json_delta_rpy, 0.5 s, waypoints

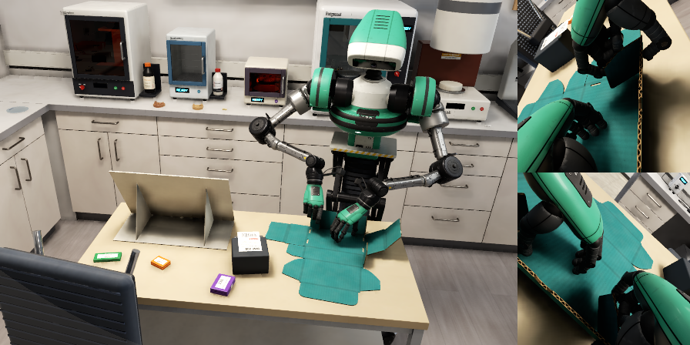R 414 -133 879, -1 -1 -100, 98 21 -1, 29, tips 16 16 107, 16 77 108, 6 43 74, -10 40 66, -22 39 59. L 448 -21 857, 0 0 -100, -56 83 0, 64, tips 15 -7 124, 21 -88 125, 4 -85 124, -13 -88 121, -27 -89 109. Base. Camera 1912 16 1818, -87 -22 -45, -26 96 3

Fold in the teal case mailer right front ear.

{"right": {"position": {"x": 1.9, "y": -0.7, "z": 28.0}, "rotation": {"roll": 0.0, "pitch": 0.1, "yaw": 0.0}, "thumb": {"thumb_x": 0.1, "thumb_y": 1.3, "thumb_z": -0.1}, "index": {"index_x": 0.0, "index_y": 0.0, "index_z": -0.1}, "middle": {"middle_x": -0.1, "middle_y": 0.0, "middle_z": 0.2}, "ring": {"ring_x": 0.0, "ring_y": 0.1, "ring_z": 0.0}, "little": {"little_x": 0.2, "little_y": 0.0, "little_z": -0.4}}, "left": {"position": {"x": -2.8, "y": 4.3, "z": -19.0}, "rotation": {"roll": 0.9, "pitch": 0.9, "yaw": -0.1}, "grip": 0.66, "thumb": {"thumb_x": 0.1, "thumb_y": -1.9, "thumb_z": 0.7}, "index": {"index_x": 0.0, "index_y": 2.1, "index_z": 0.6}, "middle": {"middle_x": 0.0, "middle_y": -1.9, "middle_z": 1.2}, "ring": {"ring_x": 0.0, "ring_y": -0.2, "ring_z": 0.0}, "little": {"little_x": 0.1, "little_y": 0.1, "little_z": -0.4}}, "base": {"forward": 0.0, "left": -0.1, "turn_left": 0.0}}
